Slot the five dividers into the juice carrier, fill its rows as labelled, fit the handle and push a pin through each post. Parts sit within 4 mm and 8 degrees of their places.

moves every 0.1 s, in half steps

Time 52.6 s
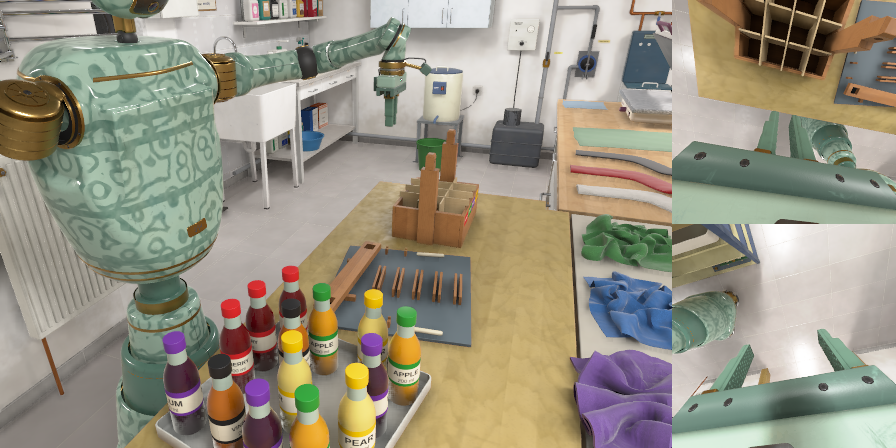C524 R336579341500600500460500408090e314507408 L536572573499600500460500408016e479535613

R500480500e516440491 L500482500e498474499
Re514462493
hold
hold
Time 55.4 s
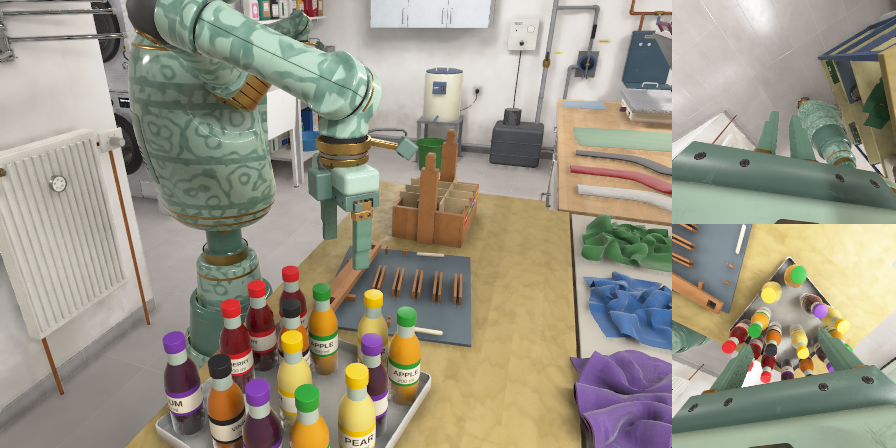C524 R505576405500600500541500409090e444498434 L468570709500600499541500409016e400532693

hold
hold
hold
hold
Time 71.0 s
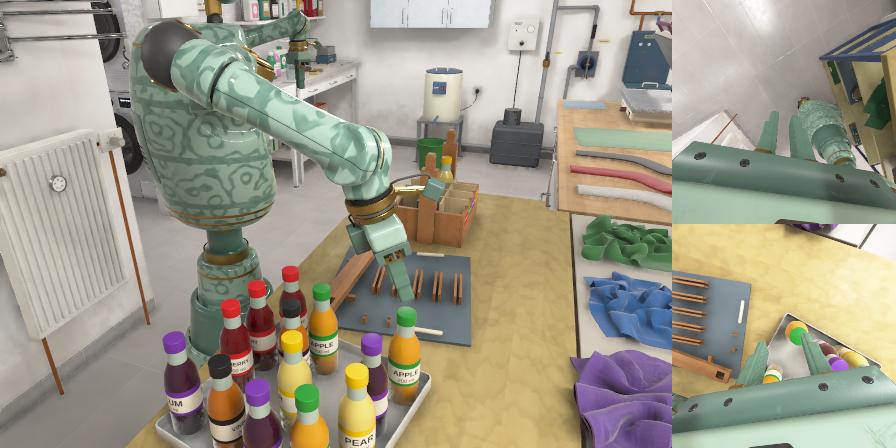C524 R525593406532595505515500401047e446513429 L467570710500600500542500409016e399531694

R452502396498516499500
R452502396498518499500
R451500397501518498500
R454500402501516498500
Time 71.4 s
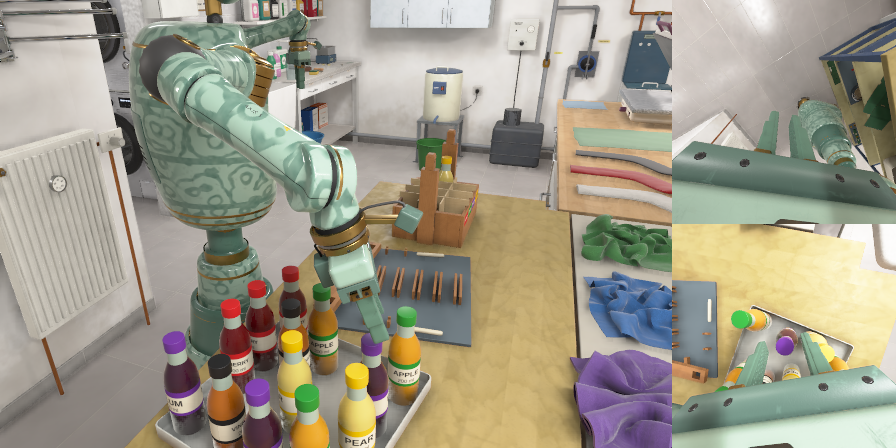C524 R516594385534594501503500400047e446518428 L467570710500600500542500409016e399531694

R464500423500512500500
R477500448500510500500
R489500473
hold
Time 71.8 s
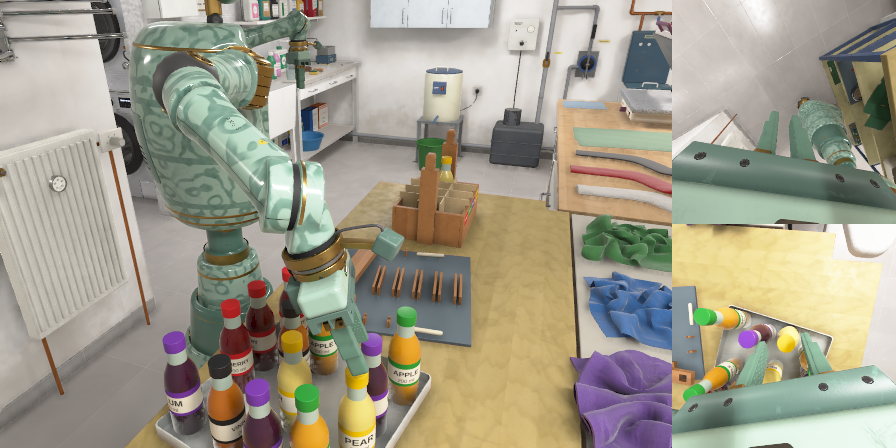C524 R509594370535594499494501400047e450522427 L467570710500600500542500409016e399531694

hold
hold
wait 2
R499500502
hold
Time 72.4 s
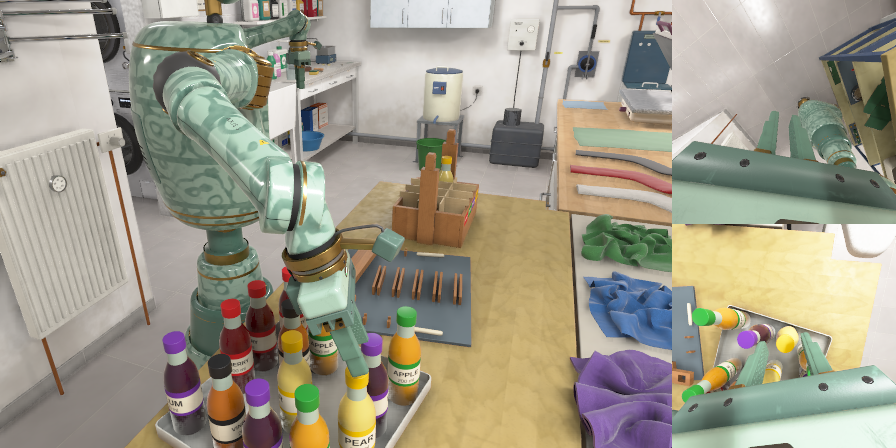C524 R509594370535594499494501400047e450522427 L467570710500600500542500409016e399531694

hold
R500502500
R500516500
R501532498
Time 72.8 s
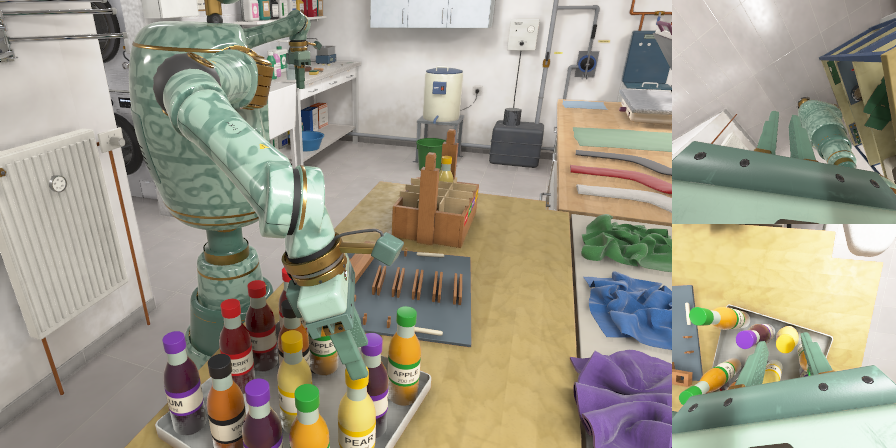C524 R509595370535594499494501400047e450523427 L467570710500600500542500409016e399531694

R501542498e504532498
R501542498498500499500
R500532500
R500518500
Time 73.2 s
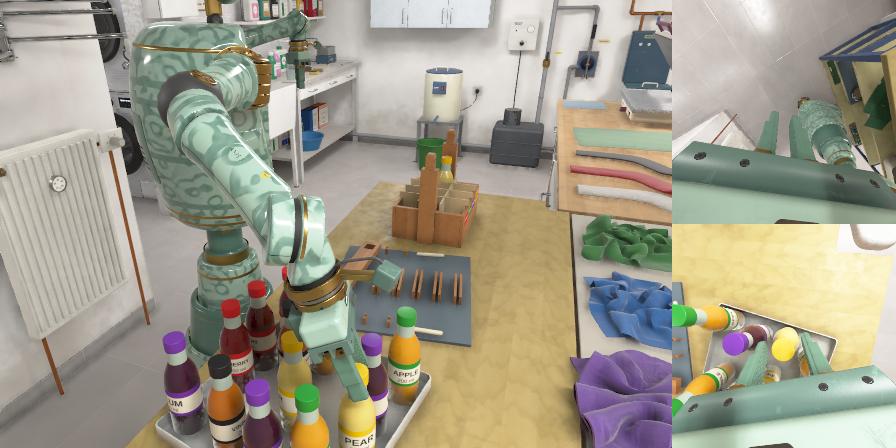C524 R509604370535594498494500400047e450529427 L467570710500600500542500409016e399532694

R500508500
hold
hold
R498498499500500500460
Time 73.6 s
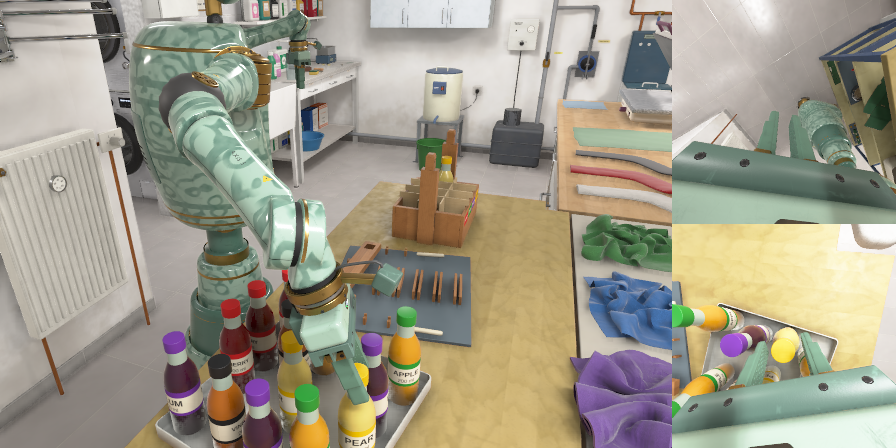C524 R509604370535594498494500400047e451529427 L467570710500600500542500409016e399532694

R498498499500500500460
R500500500500500500460
R500500500500500500490
R500500500500500500490
R500500500500500500490
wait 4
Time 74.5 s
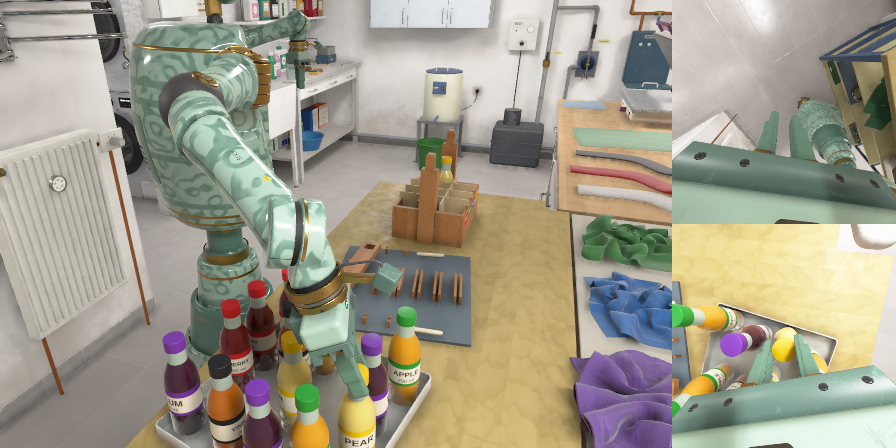C524 R509604370535594498494500400028e450529427 L467570710500600500542500409016e399532694

Re496510499
Re491522499
Re484532502
Re484540502
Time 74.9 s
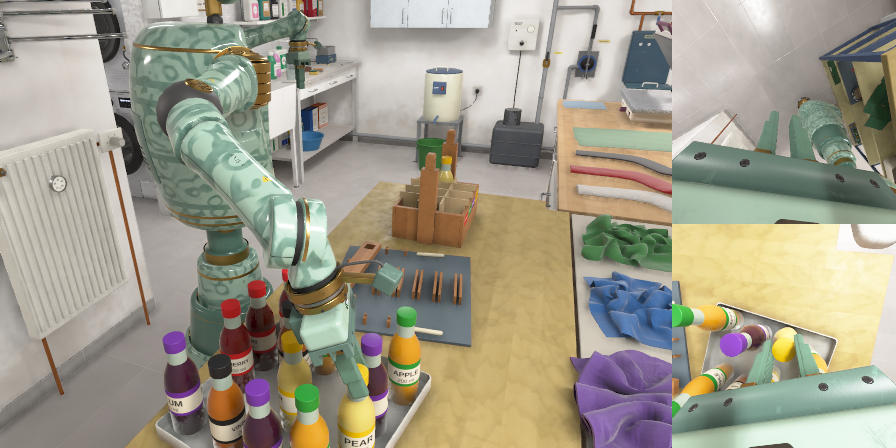C524 R509604370535594498494500400028e449533427 L467570710500600500542500409016e399532694

Re486542503
Re493542503
R502492501e495530504 Le500500500
R502470501e490508501
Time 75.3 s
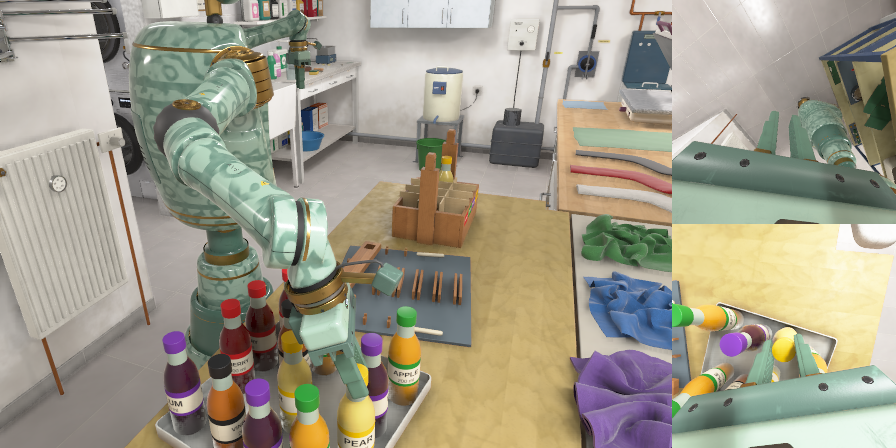C524 R509604370535594498494500400028e447540427 L467570710500600500542500409016e399532694

R499440502e489478498
R497406501e491454496
R499388502
R502384501
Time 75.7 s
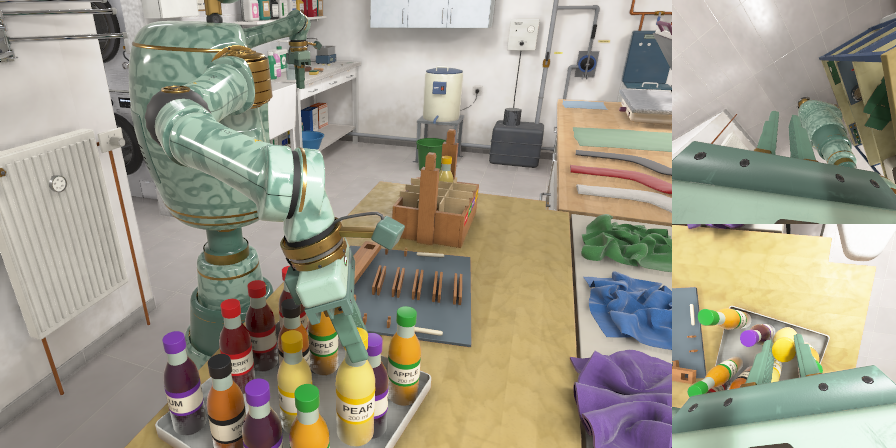C524 R509590369535594498494500400028e445532427 L467570710500600500542500409016e399531694

R502384501
R502384504501498498500
R508394517501494498500e507452504
R522422550500486500500
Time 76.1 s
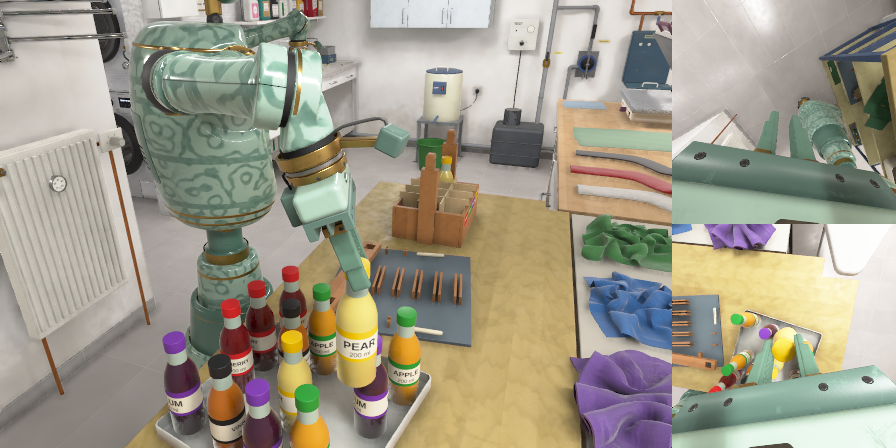C524 R510564371535594500497501400028e446520428 L467570710500600500542500409016e399532694

R533452580498482499500
R540478599501482498500
R543492605501482498500
R543498608501482498500
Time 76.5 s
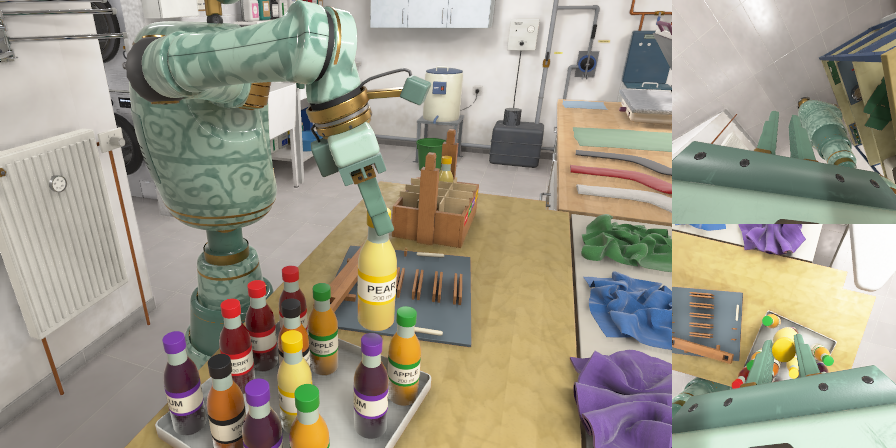C524 R517558390534594503509500400028e440517429 L467570710500600500542500409016e399532694

R543500608501482498500e487510501
R543500608503482499500e502514497
R545498609503482499500
R545498609500484500500
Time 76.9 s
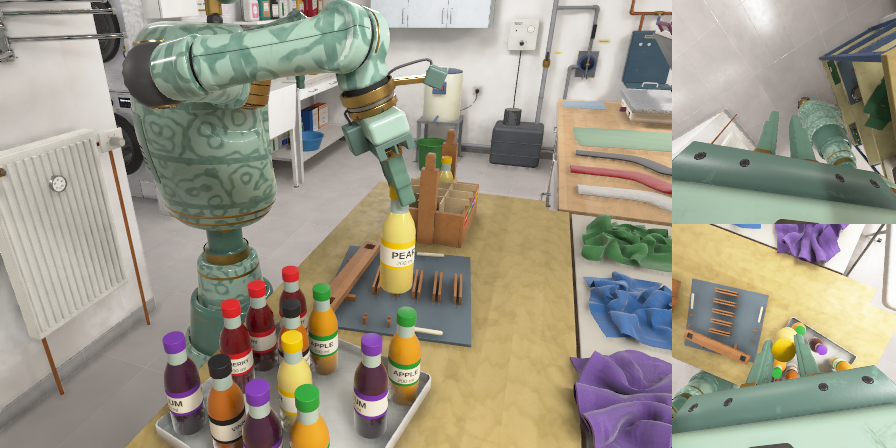C524 R526558412534594508522501402028e439519429 L467569710500600500542500409016e399532694

R545500609500484500500
R545498609501482498500
R545498609503482499500
R542498607503484499500e550512493
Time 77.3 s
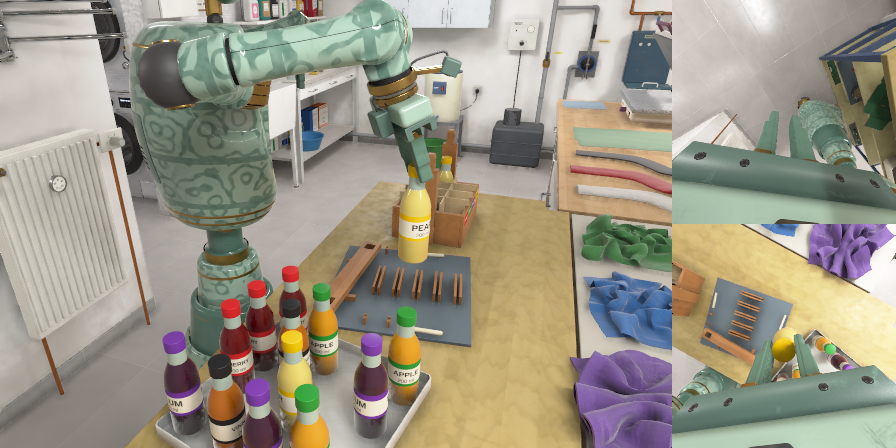C524 R535558434532594512533500406028e446519428 L467570710500600500542500409016e399532694

R543500608501484498500
R543500608501482498500
R543500608500482500500
R542502607500482500500
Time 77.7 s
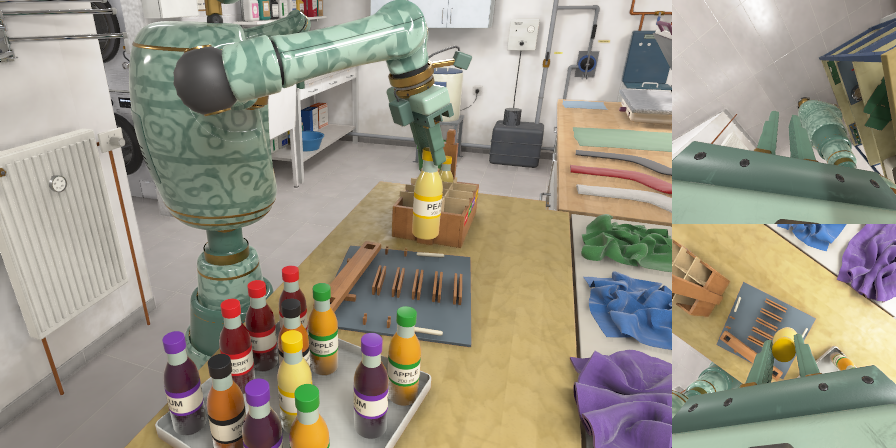C524 R544559457530594516544501410028e459521427 L467570710500600500542500409016e399532694

R543502608501484498500
R542502607501484498500
R542502607500482500500
R542504607502482501500
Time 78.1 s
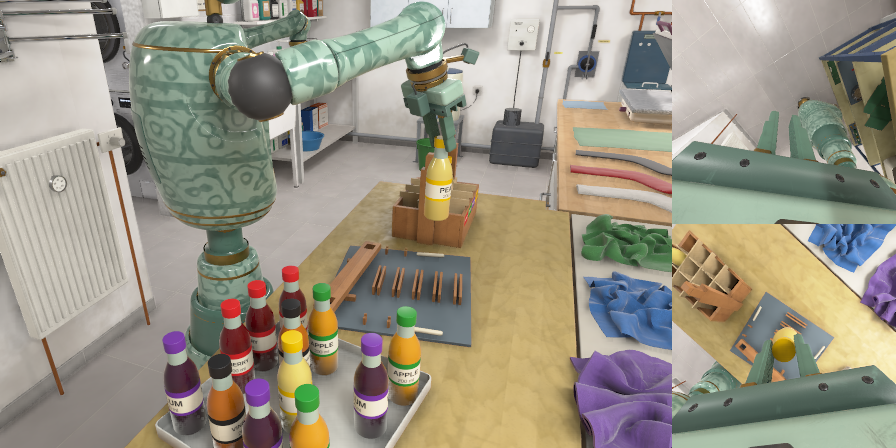C524 R551560476529594519554500416028e478524430 L467570710500600500542500409016e399532694

R543504608503484499500
R542506607501484498500
R540506606501482498500
R540506606501482498500e592532564
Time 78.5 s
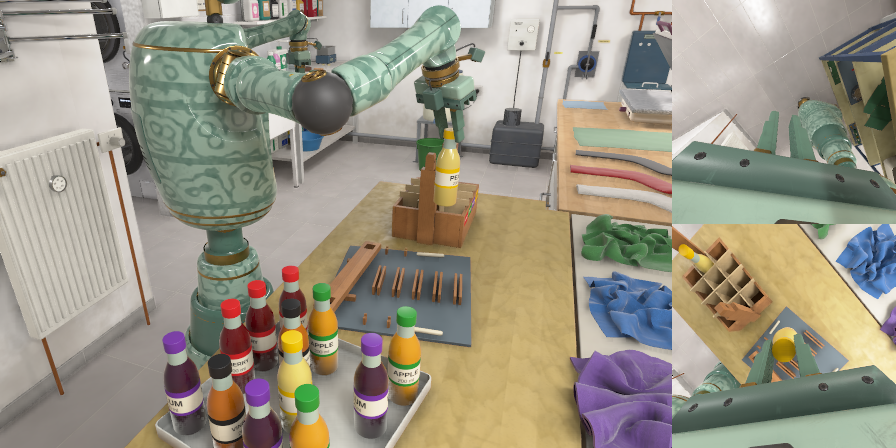C524 R561562501526594523565501424028e499532440 L467570710500600500542500409016e399532694

R542506607500484500500e586522569
R542506607500484500500
R540508606501484498500
R541508604501484498500
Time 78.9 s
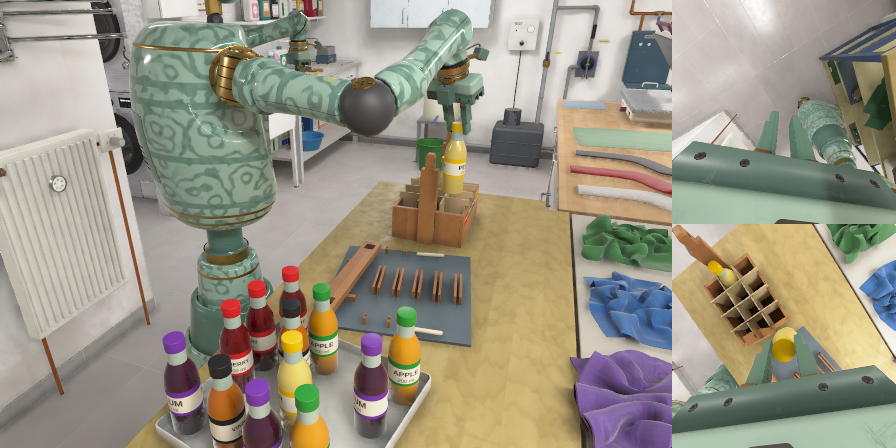C524 R570564524523594526573501432028e516536455 L467570710499600500542500409016e399531694

R539510603500482500500
R539508603500482500500
R541510604501484498500
R541508604501484498500
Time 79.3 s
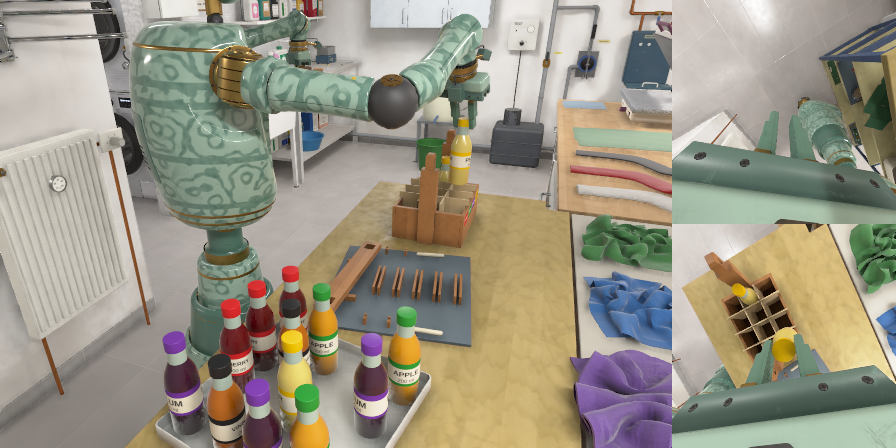C524 R579567546519594528581501442028e527538475 L467570710500600500542500409016e399531694

R539508603500484500500
R539508603500482500500
R541510602501482498500
R542514600501484498500
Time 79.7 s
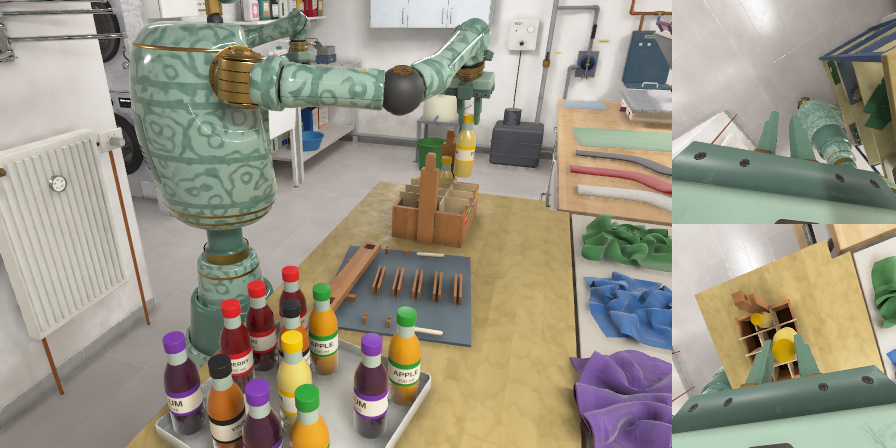C524 R587569568515594531588502453028e533536498 L467570710500600500542500409016e399531694

R536520584501486498500
R520532549501488498500
R508534517501492498500
R503520499
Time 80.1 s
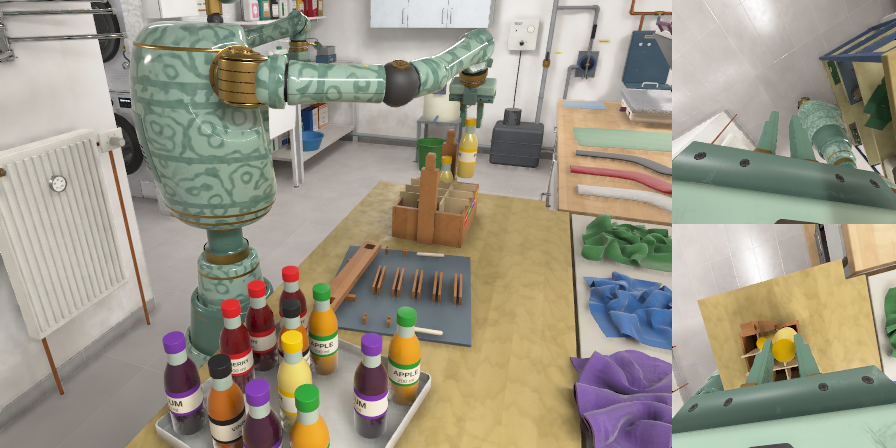C524 R592576580512594532592502460028e533537513 L467570710500600500542500409016e399532694

hold
hold
hold
hold
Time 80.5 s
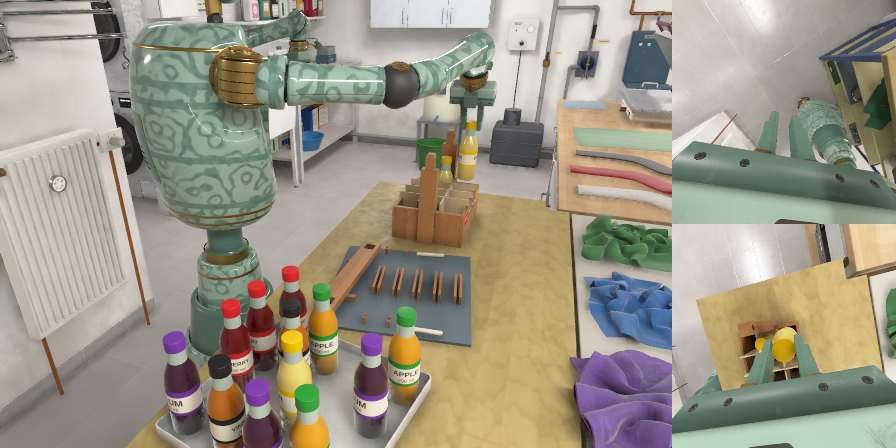C524 R592577580512594533592502461028e533537513 L467570710500600500542500409016e399531694

hold
R499494494
hold
hold
hold
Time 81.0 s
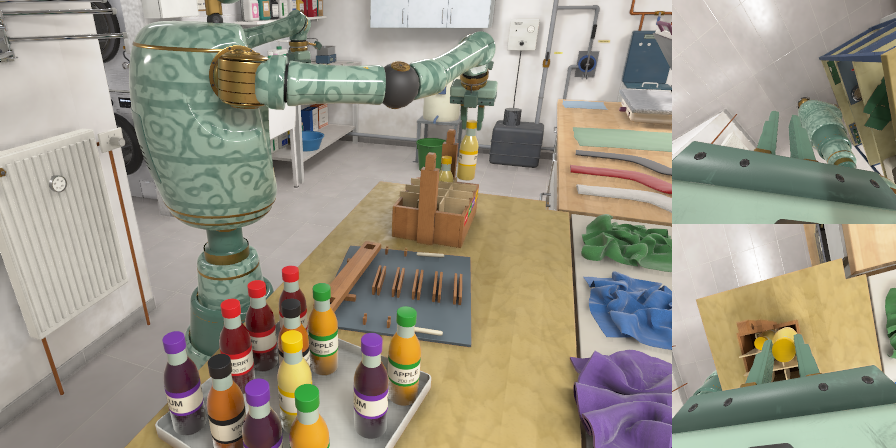C524 R592576580512594533592502460028e533537513 L467570710500600500542500409016e399531694

R497510501
R499524502
R497536501
R498542499
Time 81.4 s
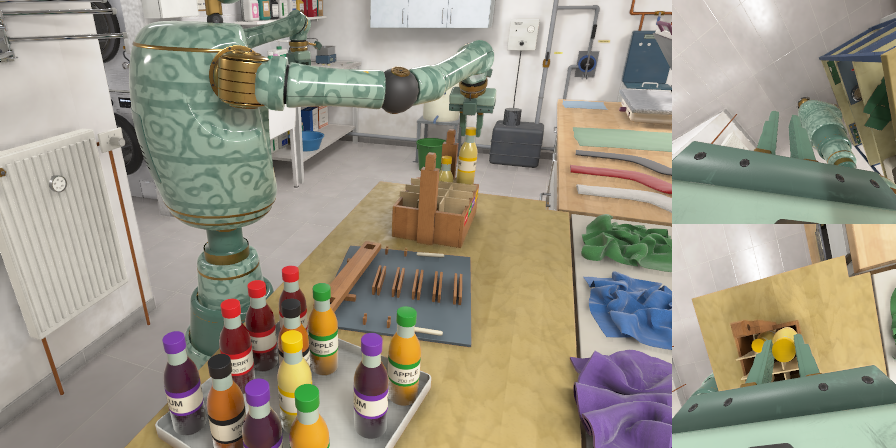C524 R592581580513594533592502460028e533539513 L467570710500600500542500409016e399531694

R498556499
R498572499
R498578499498498499500
R498572499
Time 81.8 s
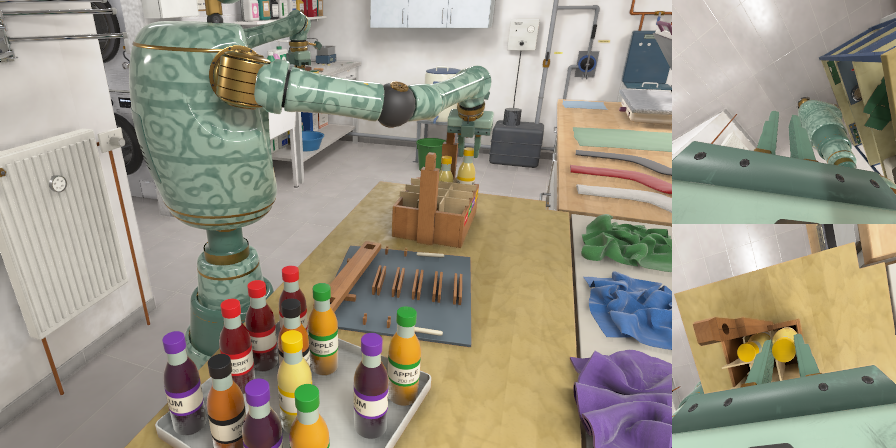C524 R592597580513594532592501461028e531547513 L467570710500600500542500409016e399532694

R497550498500500500500
R496530499
R498512499
R498502499
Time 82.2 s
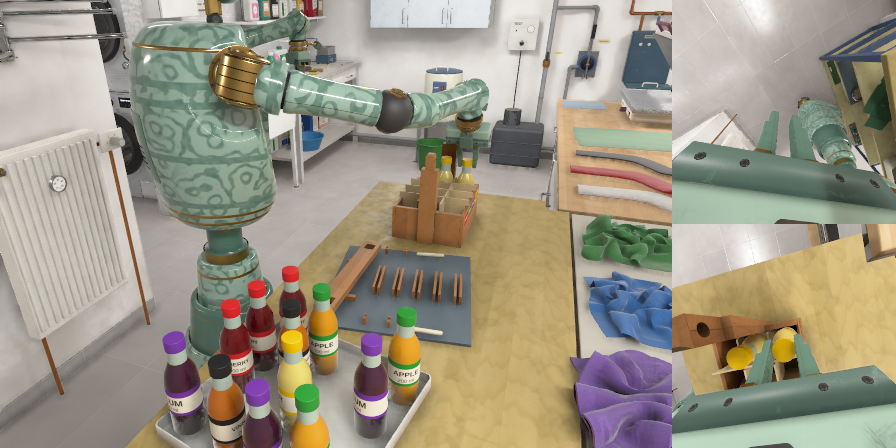C524 R592603580513594533592501461029e530551514 L467570710500600500542500409016e399531694

hold
hold
R500498500500500500500
hold
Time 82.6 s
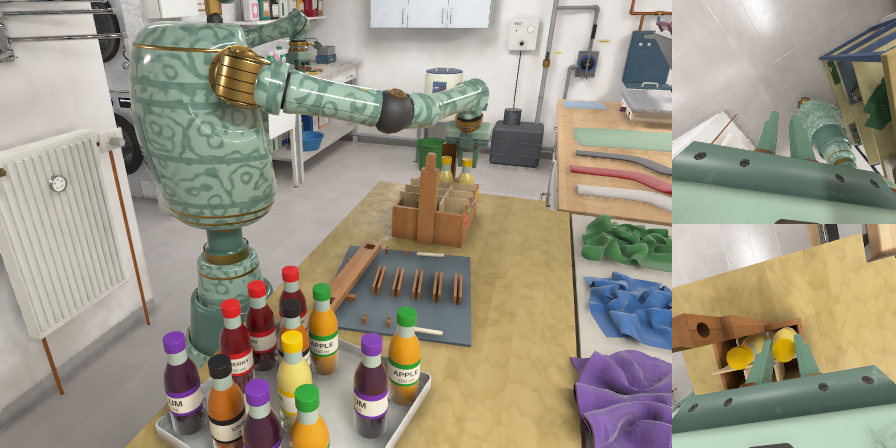C524 R592603580513594533592501461028e531551514 L467570710500600500542500409016e399532694

hold
hold
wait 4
R498496499500500500512
R498498499
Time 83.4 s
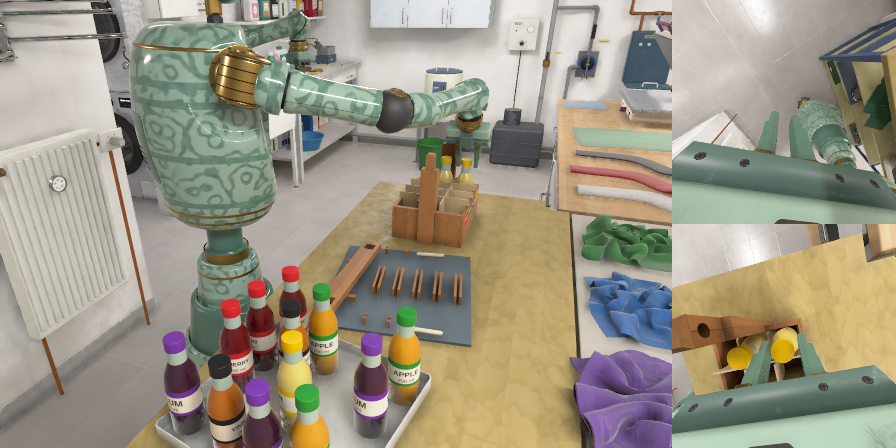C524 R592603580513594532592501461041e531550514 L467570710500600500542500409016e399532694

hold
R500488500
R501464498
R494448477499504502500
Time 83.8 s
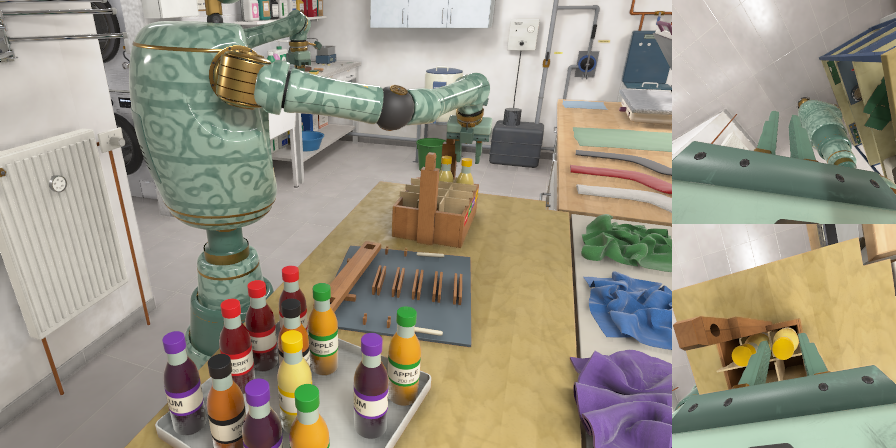C524 R592598580513594532592501460040e531549514 L467570710500600500542500409016e399532694

R483448443498510503500
R474462413497512505500
R469484395497512505500
R464498387497512505500
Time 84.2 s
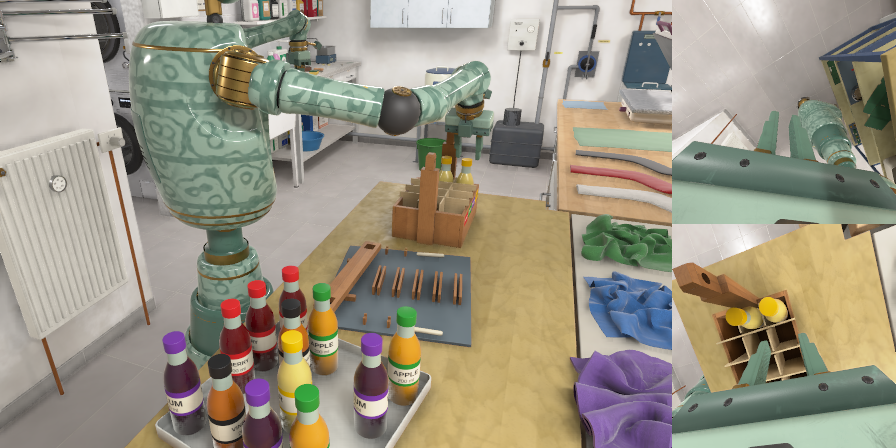C524 R587592562513595529588502453040e531547496 L467570710500600500542500409016e399531694

R464500385497512505507
R464500385496512507500
R465500383496512507500
R467502384495512504500
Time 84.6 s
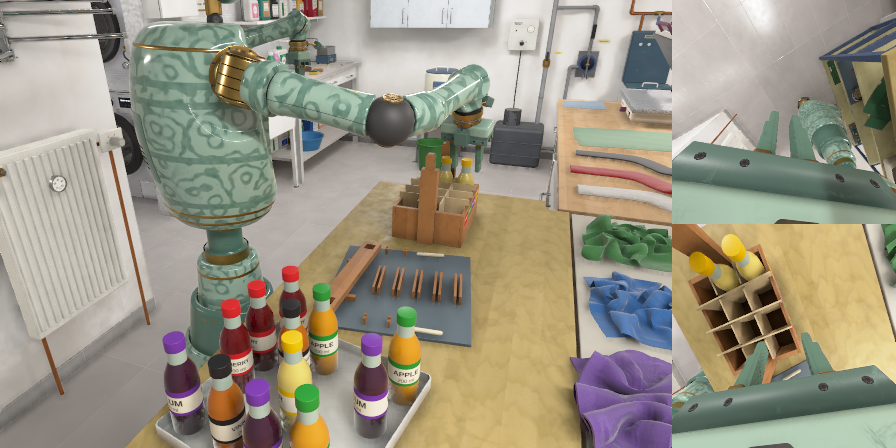C524 R581592541513596526584503446047e525546473 L467570710500600500542500409016e399532694

R464500385495512504500
R464500385496512507500
R464500385496512507500
R462502384496512507500
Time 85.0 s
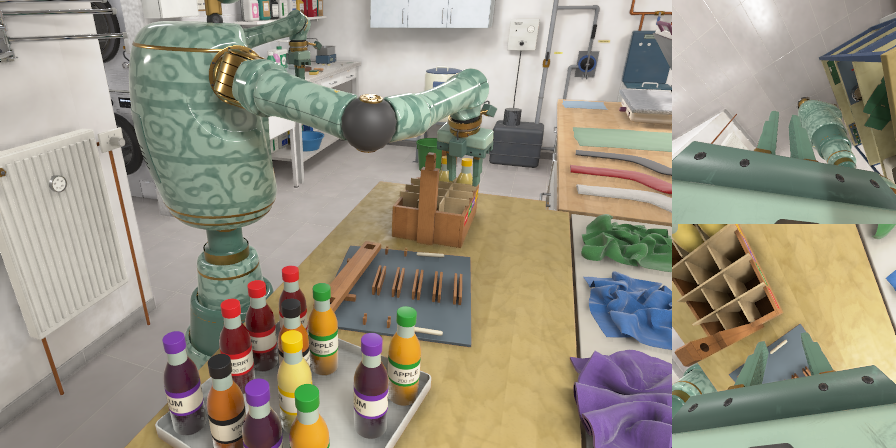C524 R573592515512597521578504438047e515543456 L467570710500600500542500409016e399531694

R461500385497512505500
R460498387495514504500
R457500387495514504500
R457502387494512506500
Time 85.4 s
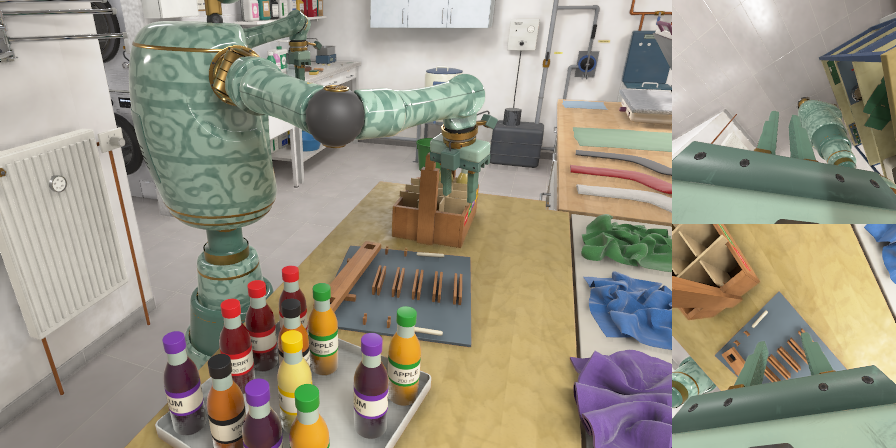C524 R565592491511598517572504431047e501537441 L467570710500600500542500409016e399531694

R456500389496510507500
R456500389497512505500
R453500390495512504500
R452500391495512504500
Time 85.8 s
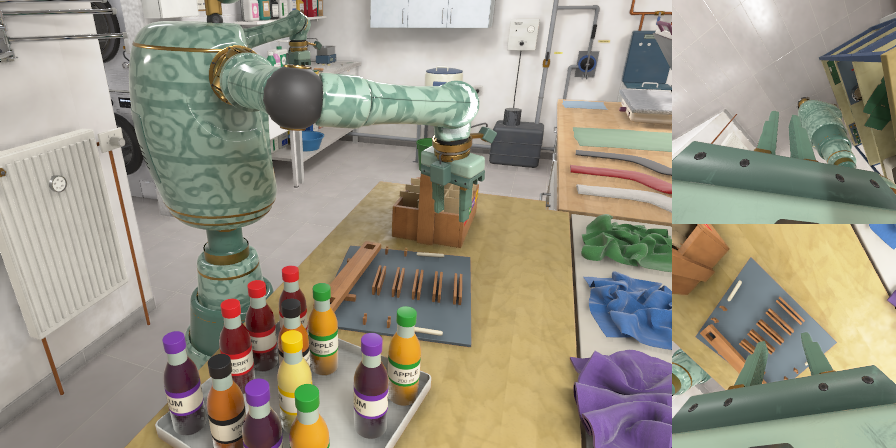C524 R555593468509599513566504425047e486528433 L467570710500600500542500409016e399532694

R449502392497512505500
R449502392497512505500
R447500392494512506500
R447500392494512506500
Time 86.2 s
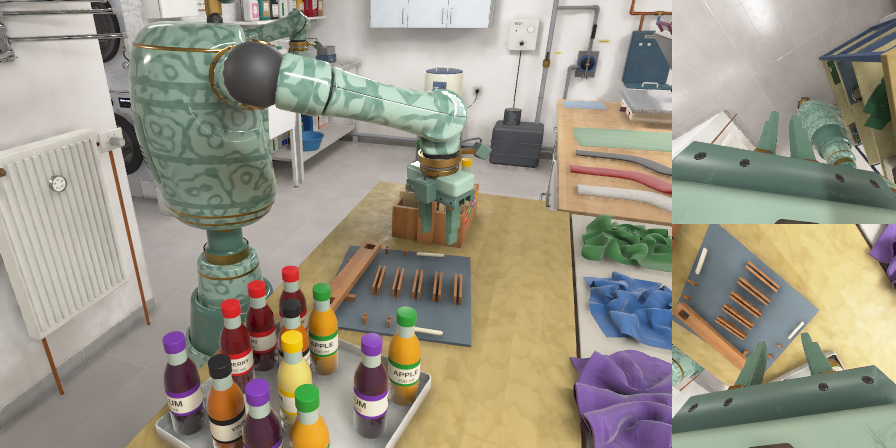C524 R545593446507599510559504419047e474519430 L467570710500600500542500409016e399532694

R446502394495512504500
R445502396495512504500e453484495
R445500396497512505500
R445500396497512505500
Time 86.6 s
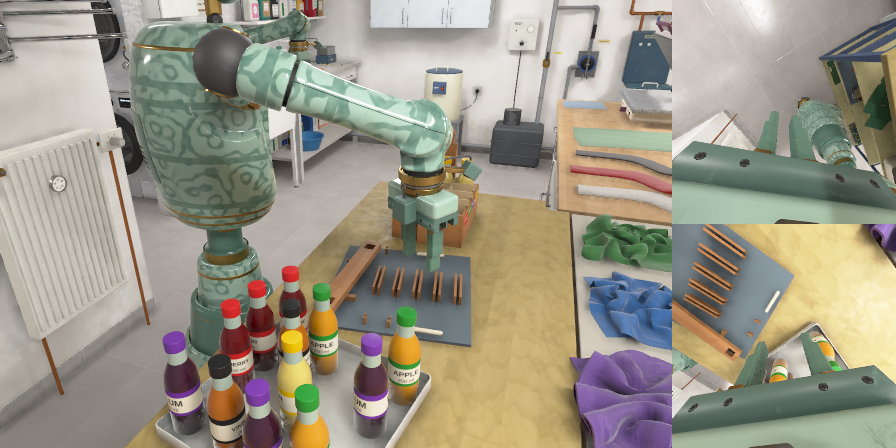C524 R535593427506600507553503415047e464515429 L467570710500600500542500409016e399532694

R445502396495512504500
R445502396494512506500
R443500395494514506500
R445502396495512504500e489506498
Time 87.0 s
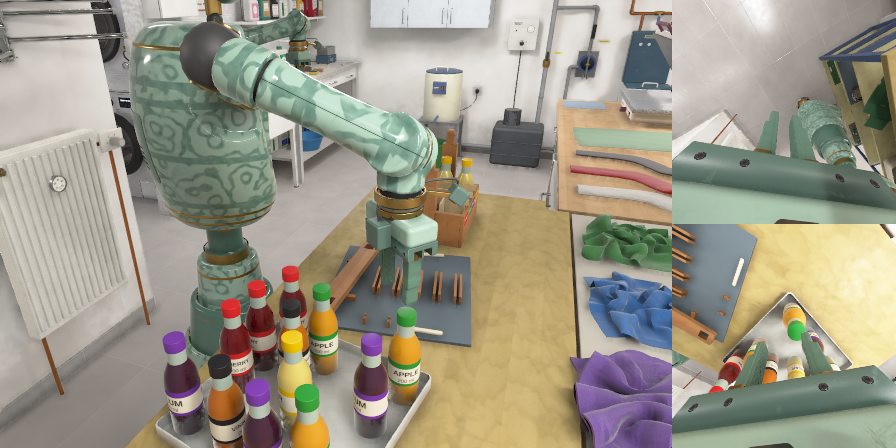C524 R524594405503600504544502410047e460513429 L467570710500600500542500409016e399532694

R445502399495512504500e495514497
R452500413495510504500
R464500435498508503500
R481500461498504503500
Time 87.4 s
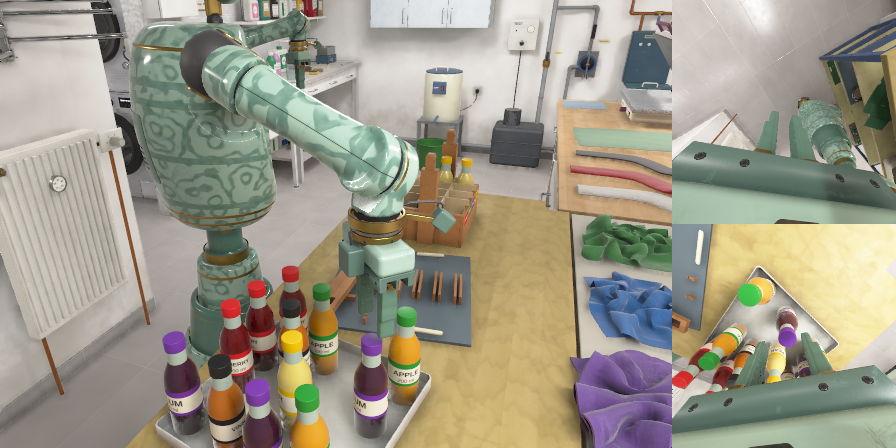C524 R514594387501600501538501407047e460516428 L467570710500600500542500409016e399532694

R491500484
hold
hold
hold
hold
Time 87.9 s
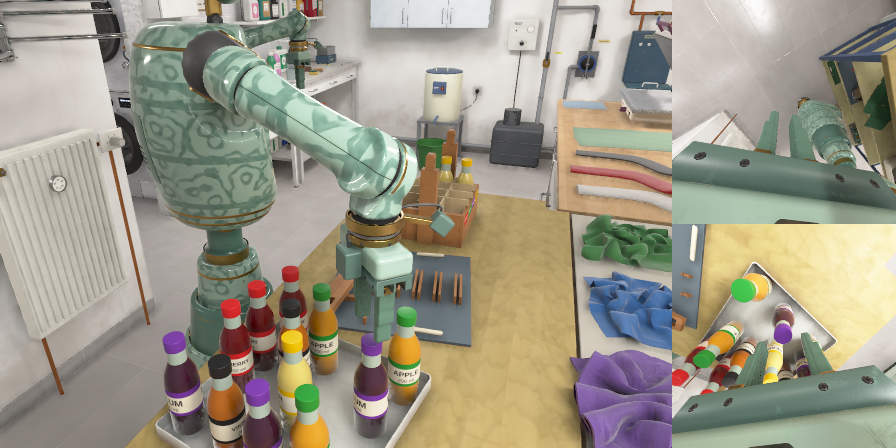C524 R513594385500600501537501407047e460516428 L467570710500600500542500409016e399532694

R502500501
R502502501
hold
hold
R500502500
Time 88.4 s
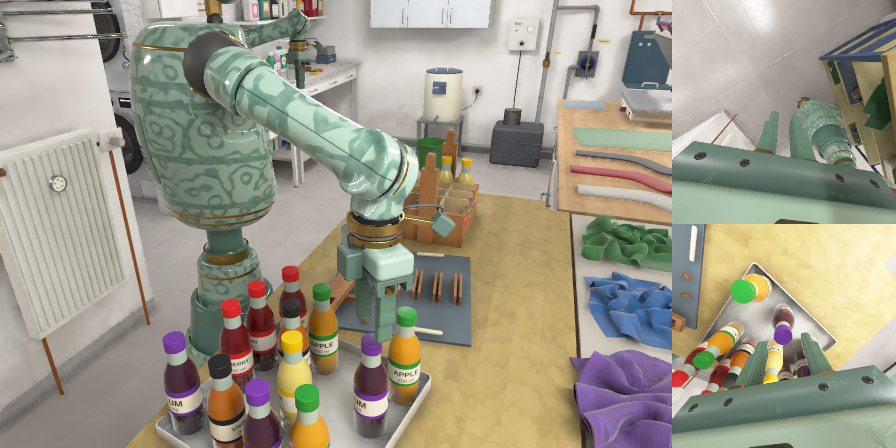C524 R513595385500600501537500407047e460516428 L467570710500600500542500409016e399532694

R500516500
R500532500
R499542502
R500542500
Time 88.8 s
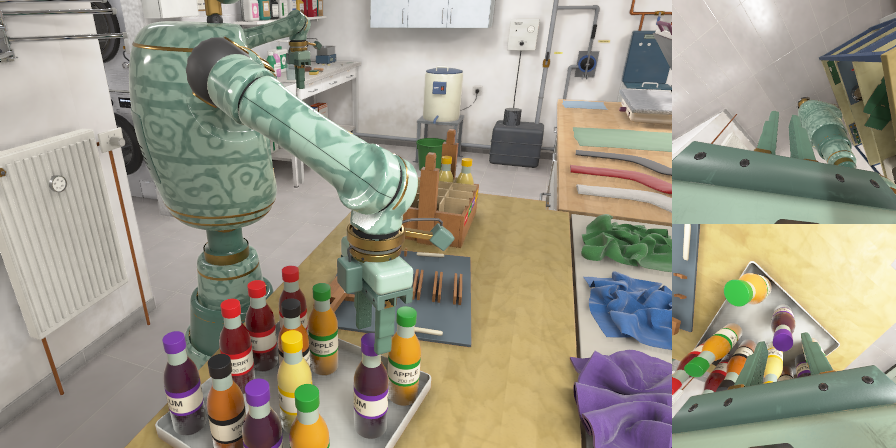C524 R513600385500600501537501407047e462519428 L467570710500600500542500409016e399532694

R500532500
R500518500
hold
hold
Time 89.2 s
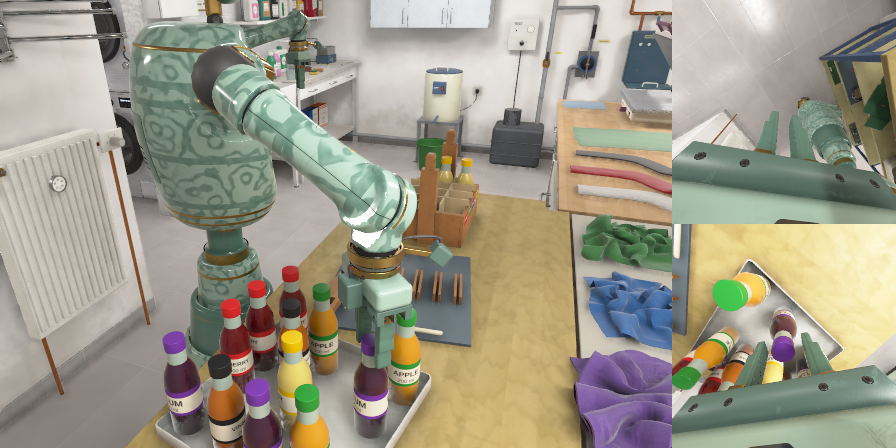C524 R514605385500600501537501407047e463521428 L467570710500600500542500409016e399532694

R500500500498500499460
R500500500498500499460
R498500499500500500472
hold
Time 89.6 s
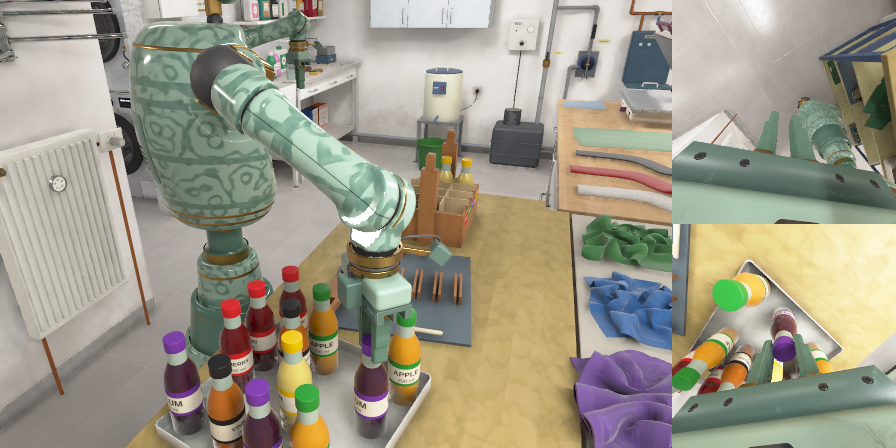C524 R514605385501600500537500407029e463521428 L467570710500600500542500409016e399532694

hold
R499500502
hold
hold
hold
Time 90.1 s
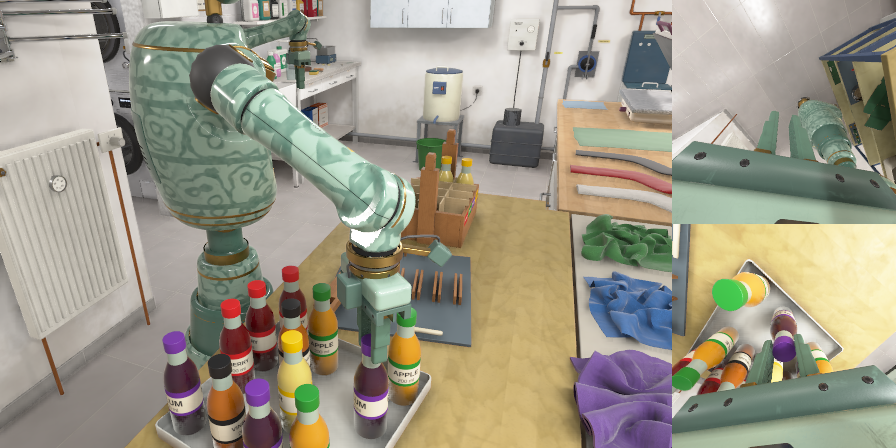C524 R513605385501600500537500407029e462520428 L467570710500600500542500409016e399532694

Re495512497
Re486524496
Re482532495
Re482536495
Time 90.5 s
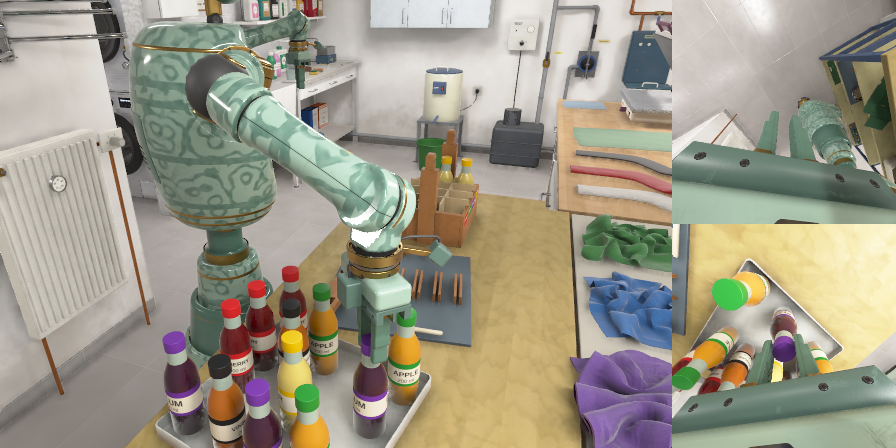C524 R513605385500600500537500407029e460524427 L467570710500600500542500409016e399532694

R500500500501502498500e481536497
Re482538498
Re484542499
R502502501e491542499
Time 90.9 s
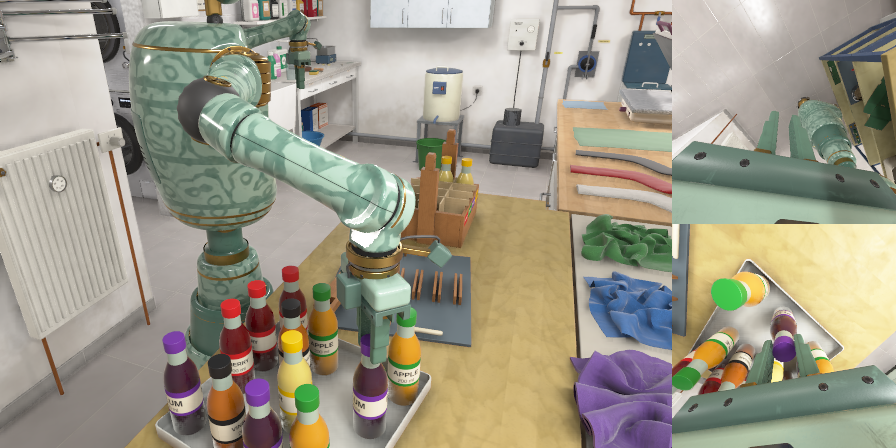C524 R513605385500600500537500407029e456532427 L467570710500600500542500409016e399532694

Re490540501
Re493542503 Le500498500
R500486500e494526501
R500462500e493502500
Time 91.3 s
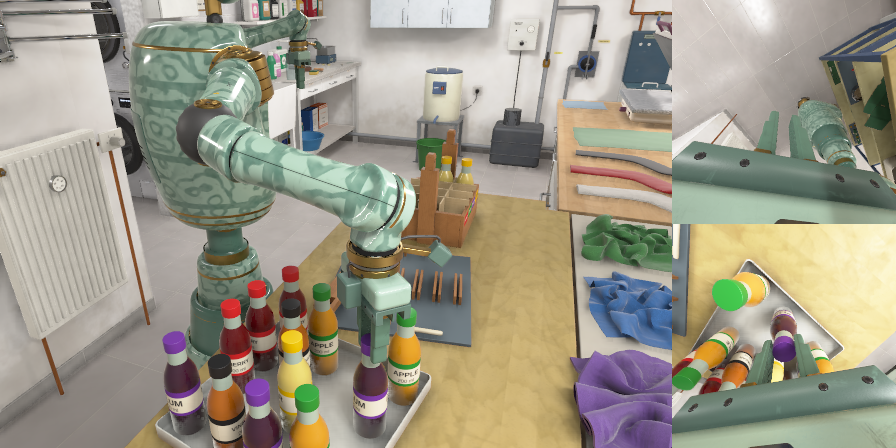C524 R513604385500600500537500407029e455539427 L467570710500600500542500409016e399531694

R501430503
R501400503
R501386503500498500500
R503384507500492500500e503448499
